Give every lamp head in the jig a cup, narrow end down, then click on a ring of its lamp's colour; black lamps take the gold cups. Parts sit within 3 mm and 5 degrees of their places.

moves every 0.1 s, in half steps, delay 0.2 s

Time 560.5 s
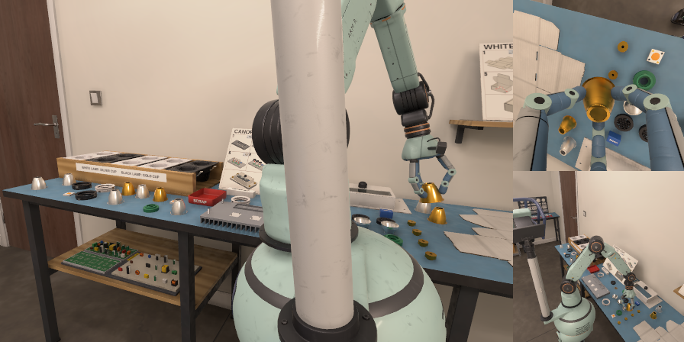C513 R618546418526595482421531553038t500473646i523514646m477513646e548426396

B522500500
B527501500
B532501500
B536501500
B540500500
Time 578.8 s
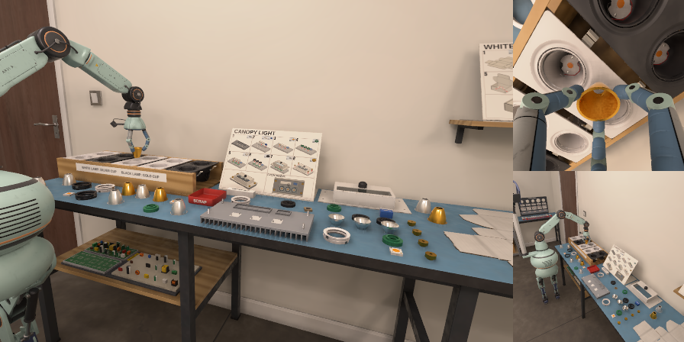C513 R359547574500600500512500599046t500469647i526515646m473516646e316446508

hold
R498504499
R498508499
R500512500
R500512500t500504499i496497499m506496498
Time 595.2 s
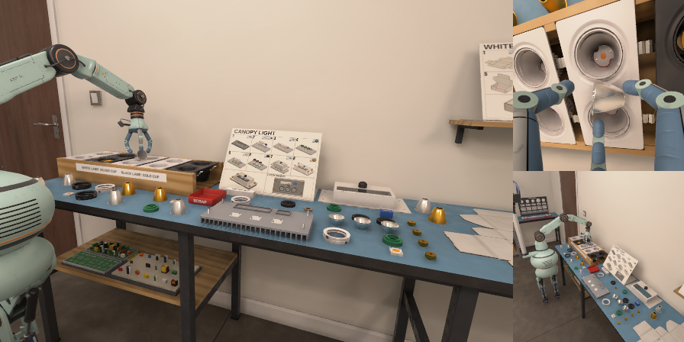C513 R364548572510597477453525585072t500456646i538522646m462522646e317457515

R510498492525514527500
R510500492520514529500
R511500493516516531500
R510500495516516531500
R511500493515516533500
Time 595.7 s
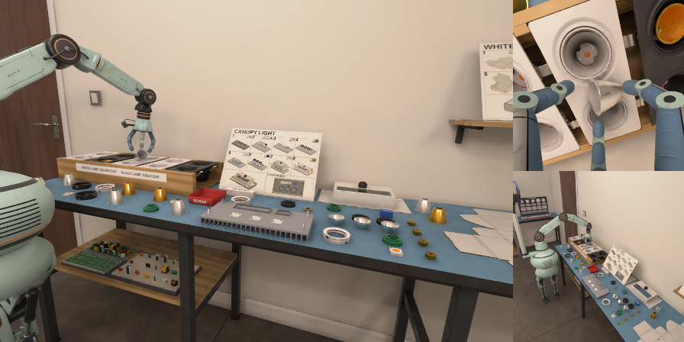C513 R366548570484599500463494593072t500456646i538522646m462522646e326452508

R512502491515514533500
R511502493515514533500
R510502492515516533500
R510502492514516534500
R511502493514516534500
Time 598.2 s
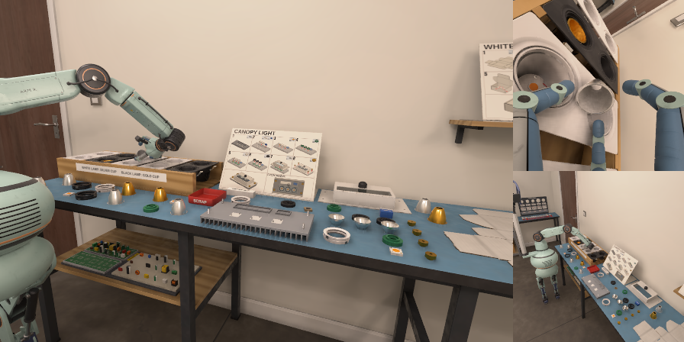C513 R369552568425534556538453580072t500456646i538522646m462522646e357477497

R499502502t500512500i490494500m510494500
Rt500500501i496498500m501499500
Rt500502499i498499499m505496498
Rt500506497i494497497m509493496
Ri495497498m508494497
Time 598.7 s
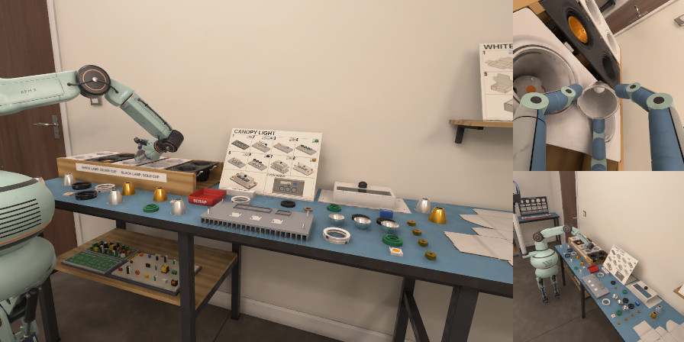C513 R367554569425535556538453580051t500467647i528516647m470518647e356478498

hold
hold
R498496499498500496500
R497490501494500491500
R496482502487500483500
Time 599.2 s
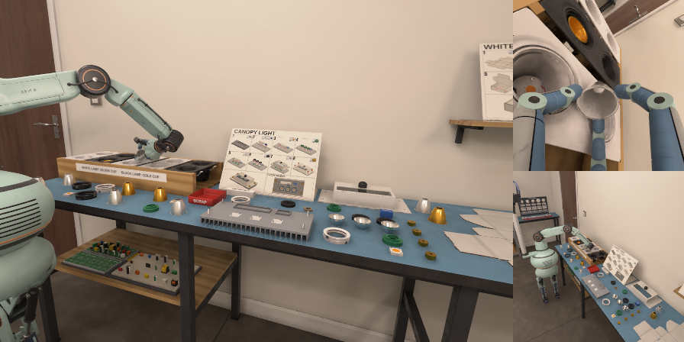C513 R367554569425535556538453580049t500468646i527516646m471517646e356478498

R493478503481500477500
R492478502477500472500
R491482504477500469500
R491484504477500469500
R491486504477500469500
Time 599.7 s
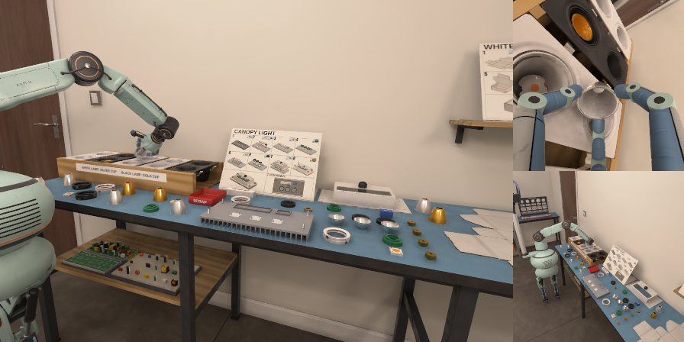C513 R366550570433554550531458586049t500468646i527516646m471517646e350465498

R492486505477500469500
R490488505477500469500
R489492507477500469500
R489496507475500468500
R488498509477500469500
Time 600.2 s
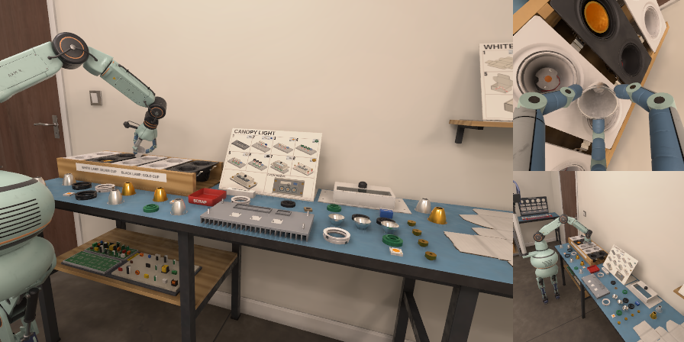C513 R364547571452580536520470593049t500468646i527516646m471517646e337452499

R486500508477500469500
R486502508477500469500
R486502508476500471500
R487502506477500472500
R489502507479498473500
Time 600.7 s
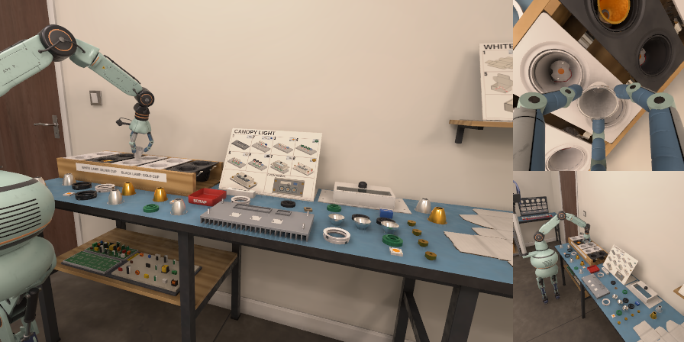C513 R362547572479596517514486598049t500468646i527516646m471517646e324446503

R491502506485500479500
R495502504490500486500
hold
hold
hold
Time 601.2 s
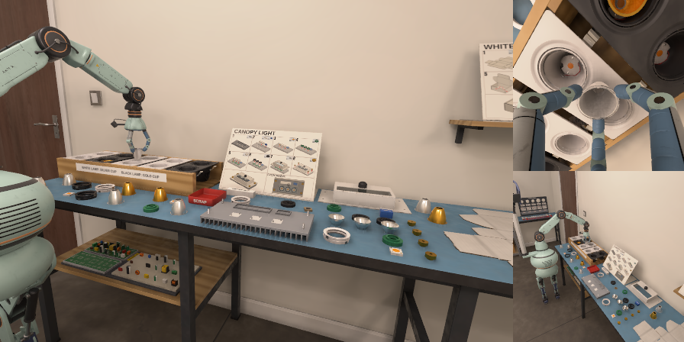C513 R360547573499600500512500599049t500468646i527516646m471517646e316446508

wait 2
R500504500
hold
R500504500t500504499i496498499m505496499
Rt500501500i499499500m502499500
Rt500499500i501501500m499501500
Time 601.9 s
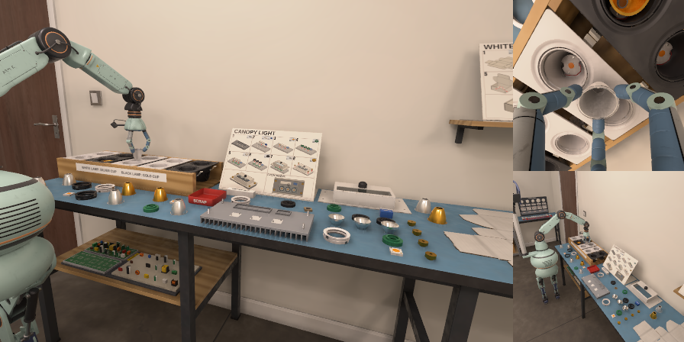C513 R360548573500600500512500599049t500468646i527516646m471517646e316447508

Rt500497500i503502500m497501500
Rt500496500i503502500m497502500
hold
Ri502501500m499501500
Rt500499500i502501500m499500500
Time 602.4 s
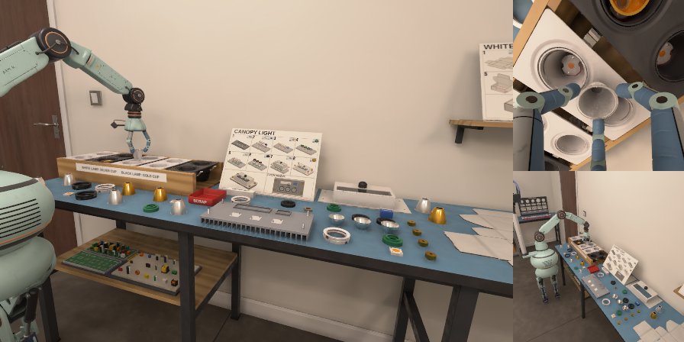C513 R360548573500600500512500599056t500464646i530517646m468519647e316447508

Rt500499500m499500500
R500498500i502501500
R502494501t500499500
R503492502
R502492501
hold
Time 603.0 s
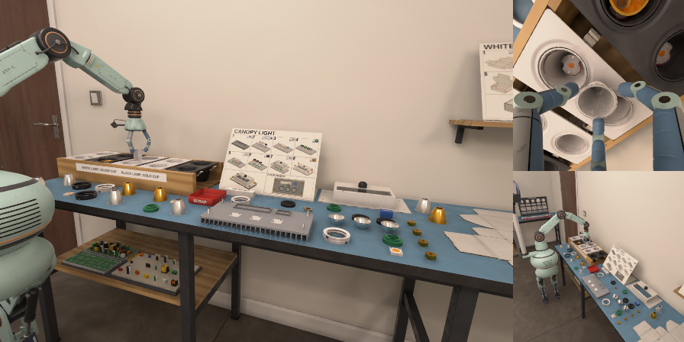C513 R360547574500600500512500599060t500462646i533519646m467519647e316447508

R500498500
Rt500505500i496498500m505497500
Rt500511500i490495500m510494500
Rt500511500i490495500m510494500
Rt500504500i497498500m501500499
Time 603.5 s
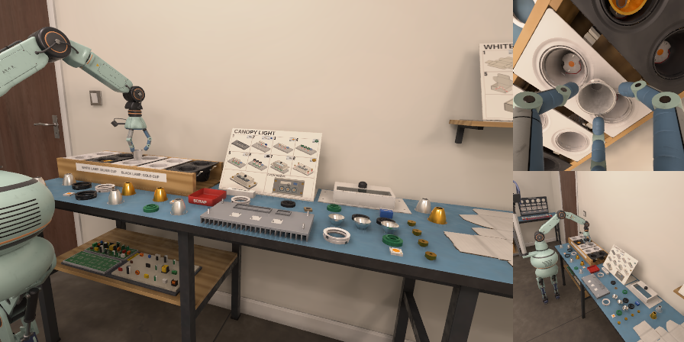C513 R360546574500600500512500599059t500463646i533519646m468519647e316447508

Rt500500499i500499499m503498498
Rt500506498i493496498m509495497
Ri492495498m510494498
hold
hold
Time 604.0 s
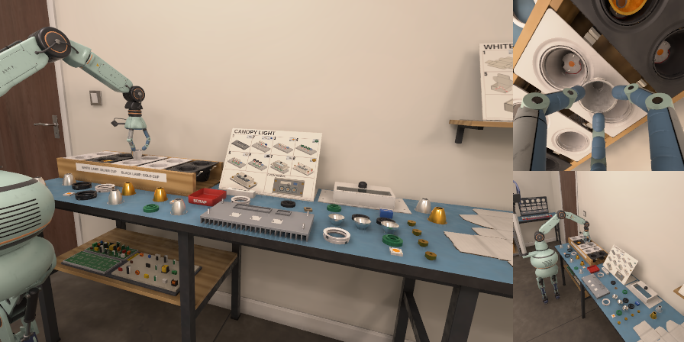C513 R360546574500600500512500599041t500472646i525514645m476514645e316447508

hold
R498492499
R493480500500496500500
R472470504500492500500
R446470507500488500500
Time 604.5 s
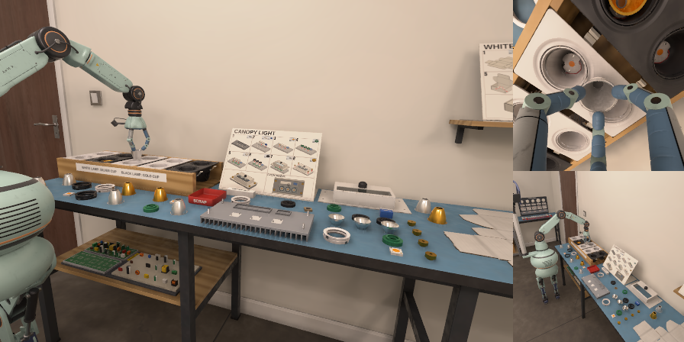C513 R360545574500600500512500599040t500472646i525514646m476513647e316446507

R419482509500484500500
R399498511500482500500
R391504513500480500500
R391504513500482500500
R390504514500482500500
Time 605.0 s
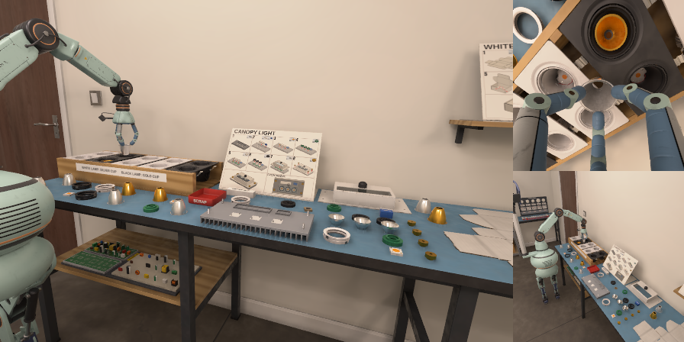C513 R343540576500600500499500600039t500472646i525514646m477513647e306440505

R388504513499482502500
R391504513499482502500
R394506512500482500500
R396510513500482500500
R406514512501484503500
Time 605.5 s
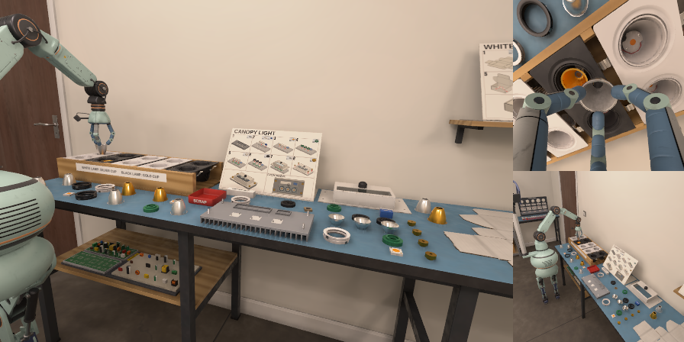C513 R312541579500600500482500598039t500473646i524513646m477513647e291437505

R429528508501488503500
R457540504500492500500
R482538503
R496528500
R502514501
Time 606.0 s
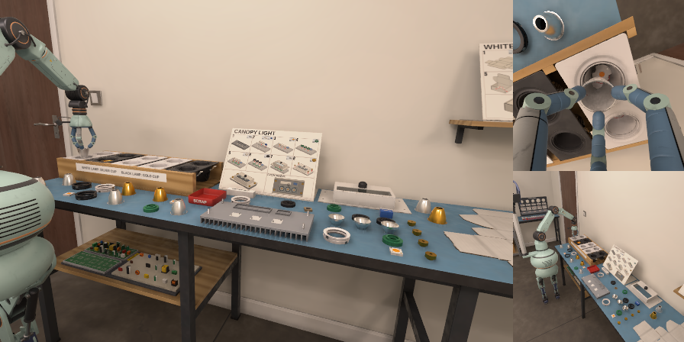C513 R291548582501600500469500595039t500472646i524514646m477514647e281440508

hold
hold
R501500498
hold
R501506503
R500516504
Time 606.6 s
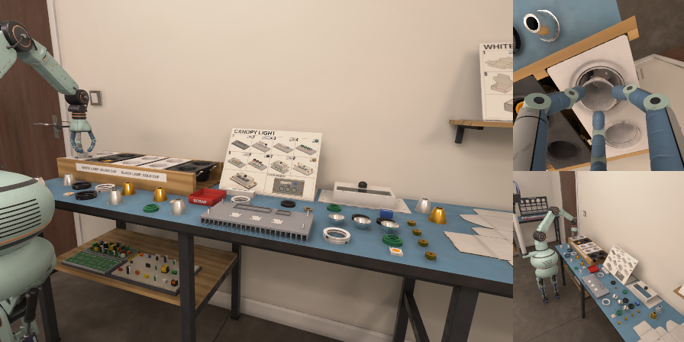C513 R290552582501600500469500595039t500472646i524514646m477514647e281441509

R500528507
R499534509
R500528507
R501520503
Rt500504499i495497498m505497498
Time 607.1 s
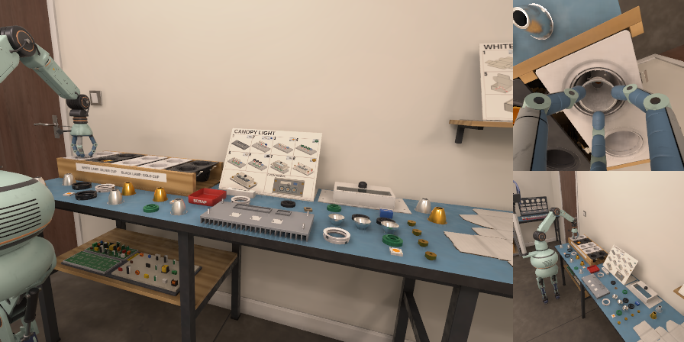C513 R290558584501600500469500595039t500472646i524514646m477514647e281445512

R500504500t500500499i499500499m500500499
R500502500499500502500t500498500i502502500m497502500
R500502500t500497500m496502500
Rm495503501
hold
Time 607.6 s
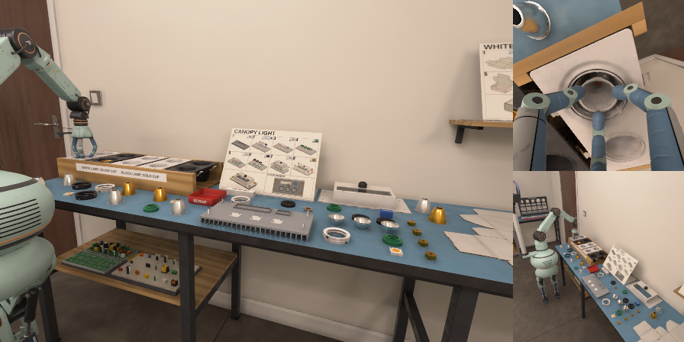C513 R290559584500600500469500595041t500471646i525515646m477513646e281446513

Rm494503502
R502500501
R502492501i501500501m494503502
R502482501t500495500i506503500m489506501
R500474500i505503500m489506501
R500472500m493504500
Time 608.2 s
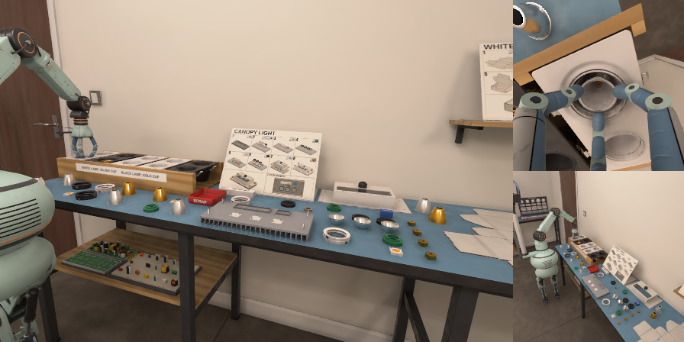C513 R290558584500600500469500595046t500469646i527516647m473516647e281446513

R500482500m501500499
Rm503498499
Rm504498500
Rm502499500
R499500497t500497500i503501500m498501500
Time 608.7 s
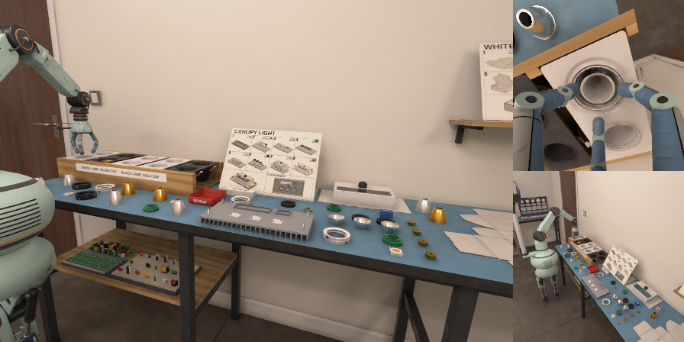C513 R290554584500600500469500595057t500464646i531518647m468519646e281443511

R496498488500498500500m498501500
R492496474500494500500i502501500
R488492448502486501500
R480492422500480500500
R475492404500478500500
R473494399500476500500
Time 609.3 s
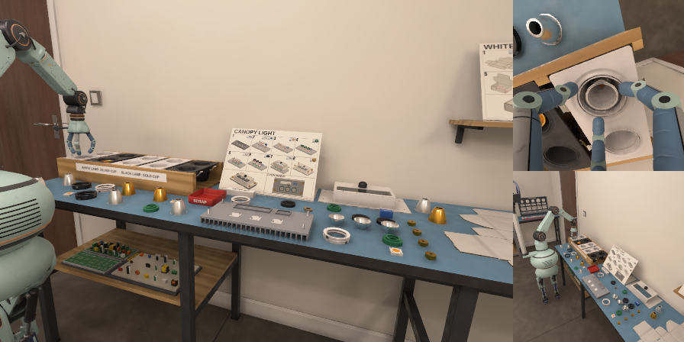C513 R289553578500600500464500593061t500461646i534519647m467519647e280439507

R474494394498476499500
R474494394498476499500
R474494394499474502500
R473494396499474502500
R475504407498476499500
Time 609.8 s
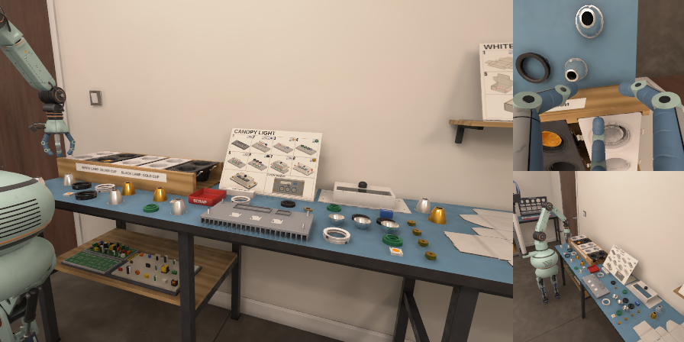C513 R281551550500600501444500583061t500461646i534519647m467519647e275426489

R479520419498476499500
R486544447497476501500
R494562472497478501500
R498558492500484500500
R500540500500490500500
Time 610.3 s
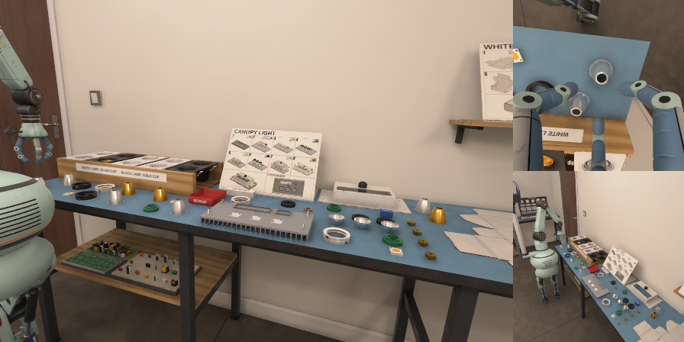C513 R275555527500600501426500567061t500461646i534519647m467519647e272420477

R500518500
R500504500
R500500500
hold
R500502500
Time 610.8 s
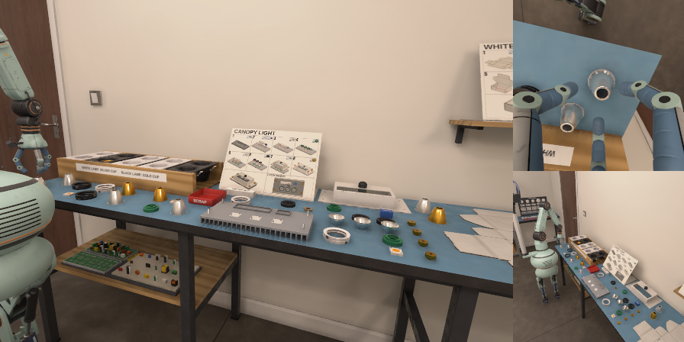C513 R275564526500600500421500561061t500461646i534519647m467519647e271424485

R497508501
R495518504
R494532506t500503500i495497499m505497499
R495542509i498499500m502499500
R496546507i496498499m504498499
R498542503t500504500i497498500m503498500
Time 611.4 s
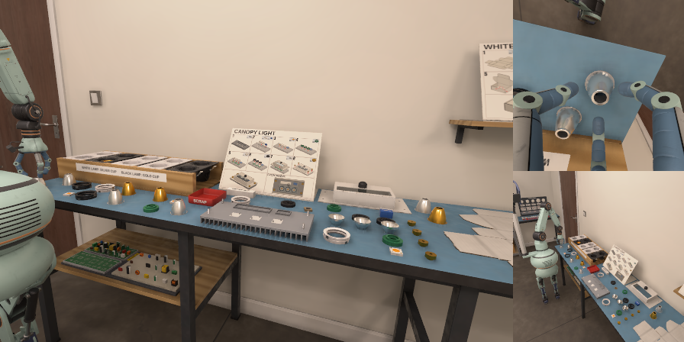C513 R274570527500600500421500561057t500463646i532518646m469518646e270427489

R500530500t500511500i490495500m509495500
R500518500t500503500i499500500m501500500
Rt500503499i495497499m505497499
R500502500t500504500i497498500m503498500
Rt500504501i497498501m503498501
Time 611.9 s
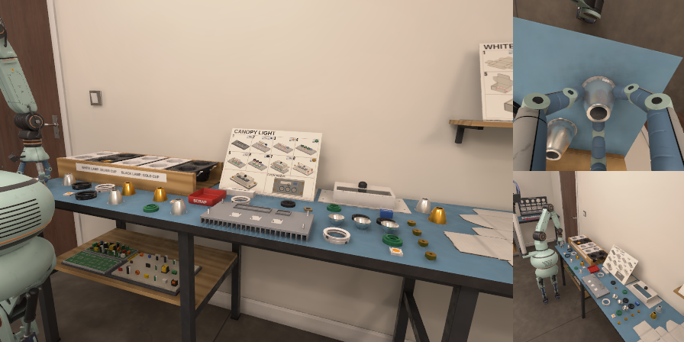C513 R274578527500600500421500561044t500470646i526515646m474515646e269433498

Rt500499500i500500501m500500501
Rt500502498i496497498m504497498
Rt500505497i492495496m508495496
Rt500505498i493496497m507496497
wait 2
R500490500
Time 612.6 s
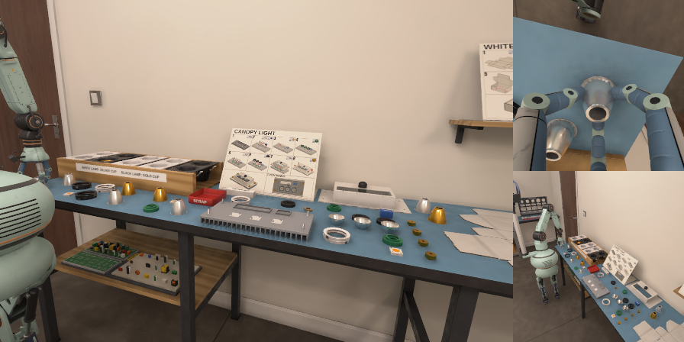C513 R274578527500600500421500561039t500472646i523513646m477513646e268433498

R498474499498500499500
R497448501494500494500
R499424502491500488500
R505412503486500482500
R514410508481500477500
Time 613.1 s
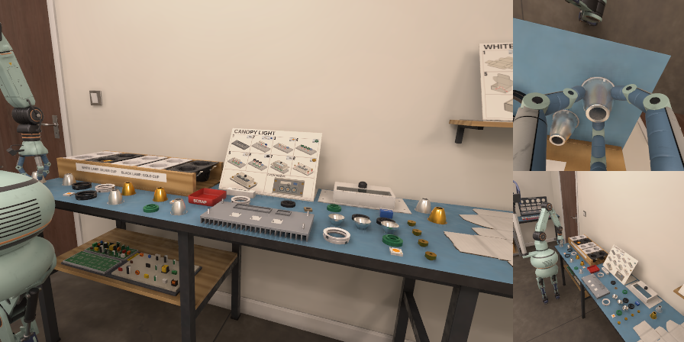C513 R273570527503600497421504561039t500472646i523513646m477513646e269429493

R536430522481500474500
R558452536479500473500
R578474546479500473500
R589488553479500473500
R593492555481500474500
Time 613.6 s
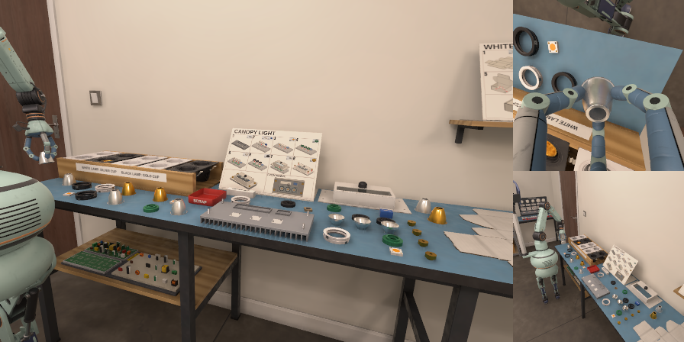C513 R284551532525595481424531558038t500472646i523513646m477513646e269425485

R594494553481500474500
R594494553481498474500
R596494554479498473500
R596494554480500471500
R594496553482500472500
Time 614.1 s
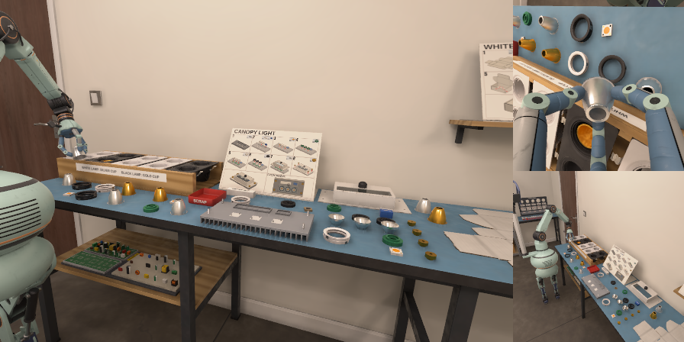C513 R310548547546581464435558549038t500472646i523513646m477513646e275436503

R594496553481498474500
R594496553481498474500
R594496553481498474500
R595496552481498474500
R595498552481498474500
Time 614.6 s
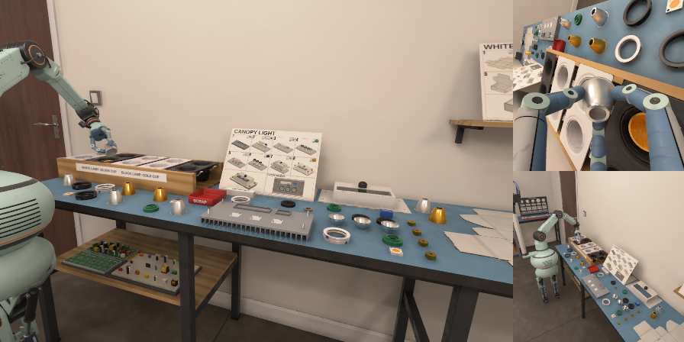C513 R337545561564560451453580537038t500472645i523513646m477513646e284455519

R591504551481498474500
R572518540481498477500
R551532527484498481500
R528538515490498486500
R511536505
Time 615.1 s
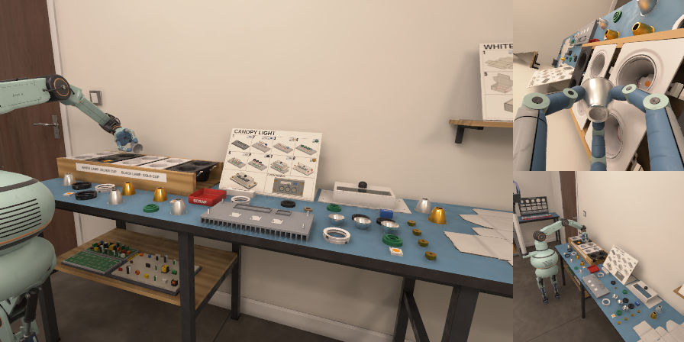C513 R359545573574535443472594521038t500472645i523513646m477513646e296482531

R502524501
R500514500498498499500
hold
R500504500500500500500
hold
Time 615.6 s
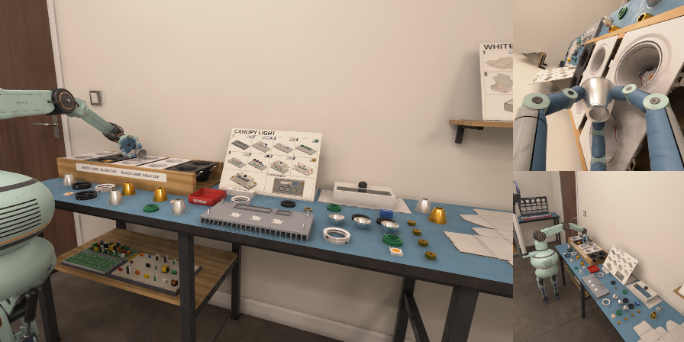C513 R362551574576529443477596518038t500472645i523513646m477513646e298495533

hold
Rt500503499i495498498m504497498
Rt500501500i498499500m502499500
Rt500499500i501501500m499501500
Rt500497500i503502500m497502500
Rt500495500i504502500m496503500
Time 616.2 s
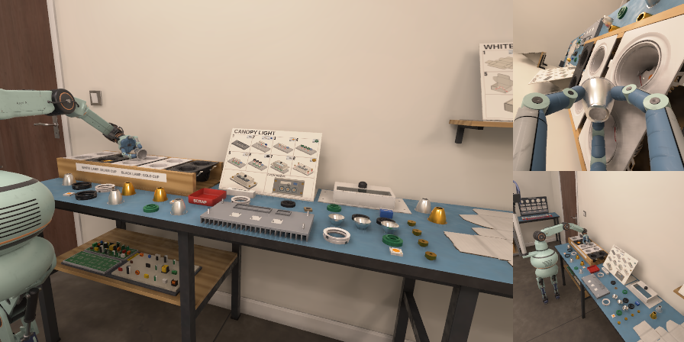C513 R362552574576529443477596518039t500472646i523513646m476513646e298495533

hold
Ri504502500m496502500
Rt500498500
R500498500t500494500i507504500m494503500
R495494504t500490501i509505501m491505501
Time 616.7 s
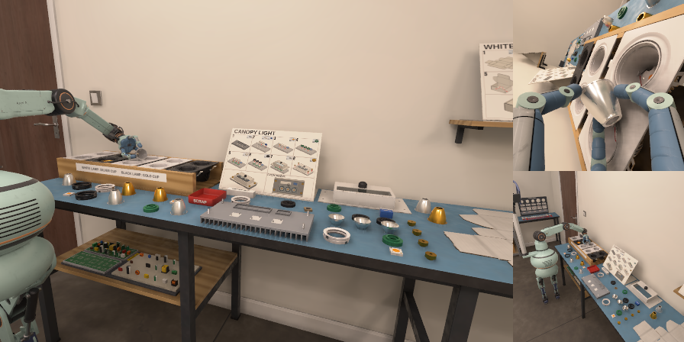C513 R362552574576529443477596518050t500466646i528516646m472516646e298495533

R490488508502502501500
R488484509507504507500
R491484506513508513500m498501500
R499488502521510520500i501501500
R507492497526512523500
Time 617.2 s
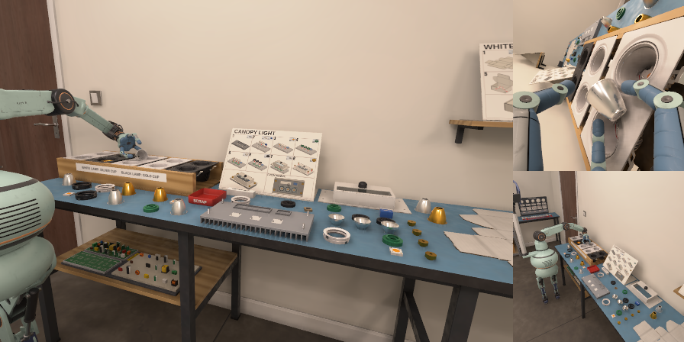C513 R360550576575532442475595520070t500457647i537521647m463521647e298495533

R508494495527514524500
R509496494527516524500
R509496494526514526500
R509498494526514526500
R509496494527514524500
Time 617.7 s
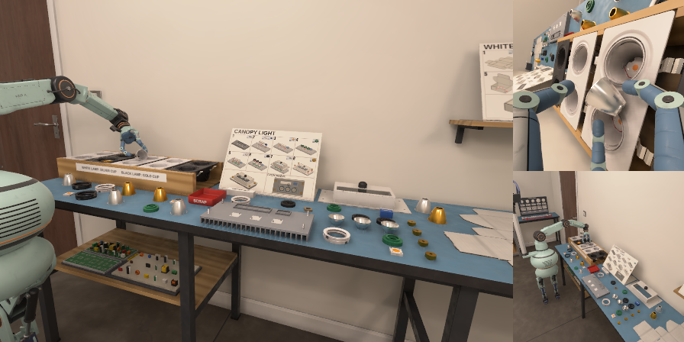C513 R361548575559559445461580545072t500456647i538522647m462522647e303482530

R510496492527514524500
R510496492526514526500
R510498495526514526500
R510498495527514524500
R510498492527514524500
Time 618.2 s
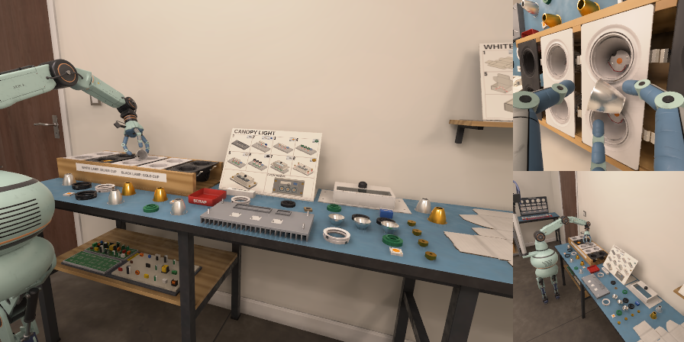C513 R362548573535583457452556568072t500456647i538522647m462522647e310468524

R508498491526514526500
R510498492526514526500
R510498495527514524500
R509498494527514524500
R510498492526514526500
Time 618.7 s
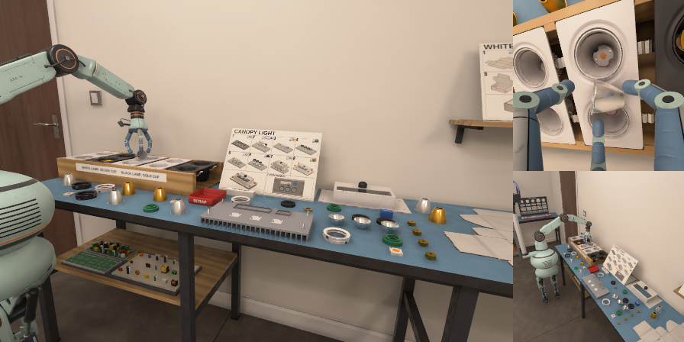C513 R364548572510597477453525585072t500456647i538522647m462522647e317458515

R510500492524514526500
R510500492520514529500
R511500493518516532500
R511500493515516533500
R511500493515516533500
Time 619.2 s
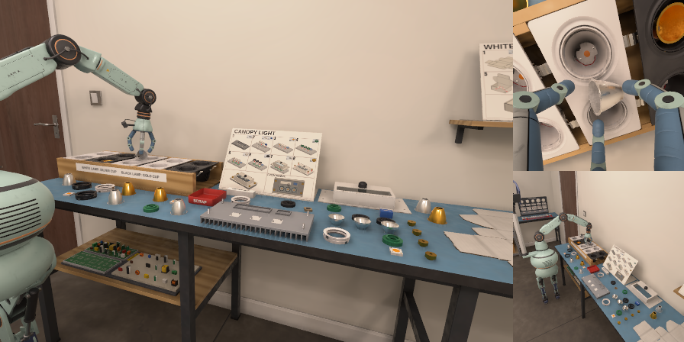C513 R366548571484599500463494593072t500456647i538522647m462522647e326452508

R510502492515516533500
R512502491514516534500
R511500493515514533500
R511500493515514533500
R510502492513516532500
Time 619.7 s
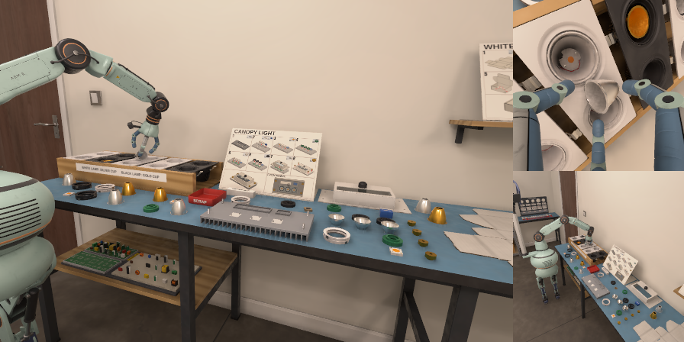C513 R368548569456588518483472595072t500456647i538522647m462522647e338457503

R510502492515516533500
R510502492515516533500
R510504492512514533500
R510502492514514534500
R510502492515516533500
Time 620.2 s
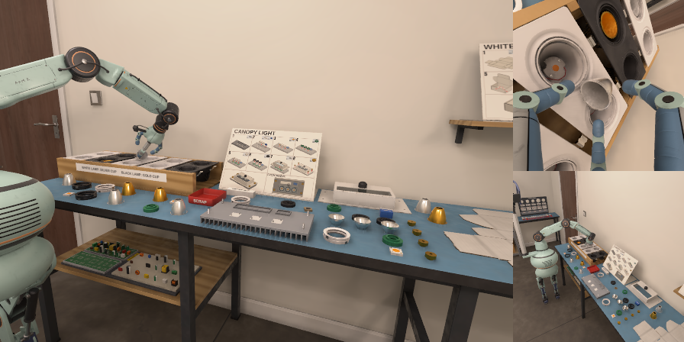C513 R370548568436568537508458590072t500456647i538522647m462522647e348464499

R510504492514516530500
R509504494513514529500
R506502494510510522500
R504500498507508516500
R501500498
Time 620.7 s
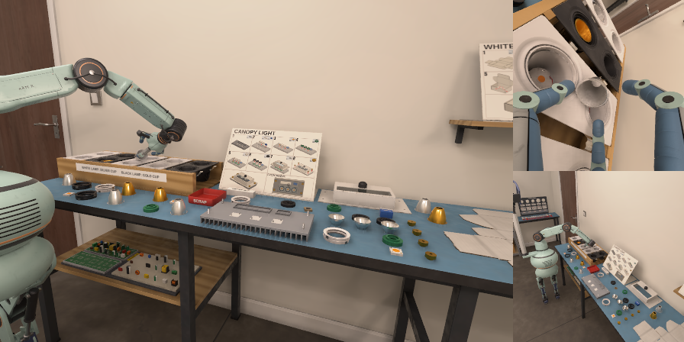C513 R373548566426541553533453582072t500456647i538522647m462522647e357473495

hold
R500500500
hold
hold
R496506502
R490510505500502500500
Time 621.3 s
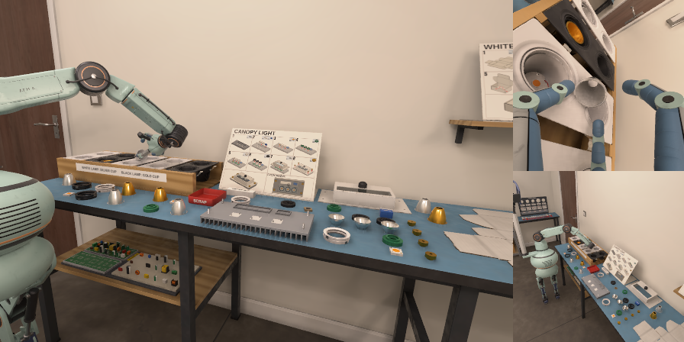C513 R373548566425534557539453579072t500456647i538522647m462522647e358475494

R482518510
R478522512500502500500
R480520513500504500500
R483516513t500506500i495497500m506497500
R488510509t500512500i489494500m511494500
